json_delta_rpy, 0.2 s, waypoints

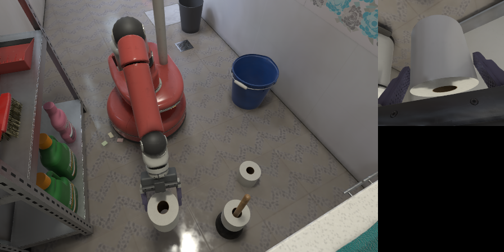R 711 -177 445, 55 -17 -82, 30 96 0, 99. Camera 956 -221 1245, -50 27 -82, 46 89 1

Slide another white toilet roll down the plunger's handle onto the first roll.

{"arm": {"position": {"x": 29.8, "y": 81.9, "z": 56.7}, "rotation": {"roll": -0.2, "pitch": -0.1, "yaw": 4.8}, "grip": 0.87}}
